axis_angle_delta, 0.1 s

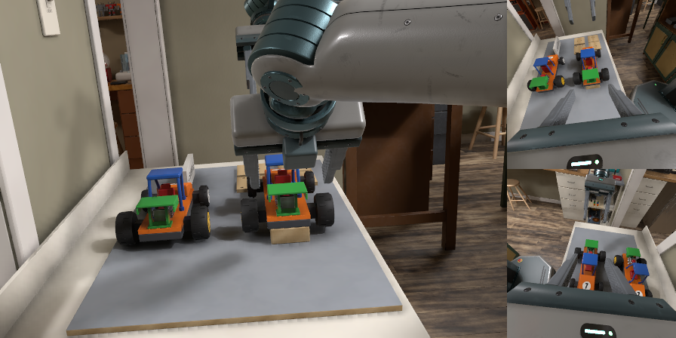R 604 -239 213, 15 76 -63, 98 -20 0, 67. L 654 18 151, -15 -75 -64, -98 19 0, 82. Camera 813 598 343, -18 -94 -29, -98 21 -7

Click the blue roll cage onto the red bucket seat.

right position: 0.0 -0.1 0.1; rotation: -0.28 0.78 0.56 0.2
left position: 0.0 0.0 0.0
